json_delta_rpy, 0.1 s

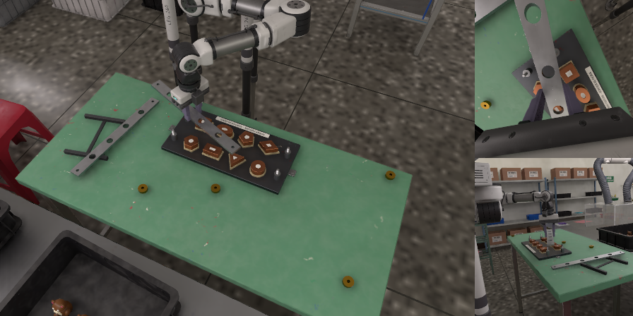R 599 64 117, 0 -1 -100, -82 58 -1, 35. Base. Camera 1381 355 1023, -57 -11 -81, -19 98 0

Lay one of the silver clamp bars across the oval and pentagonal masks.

{"arm": {"position": {"x": -0.9, "y": 24.6, "z": -1.7}, "rotation": {"roll": -0.1, "pitch": 0.1, "yaw": 3.7}, "grip": 0.01}}
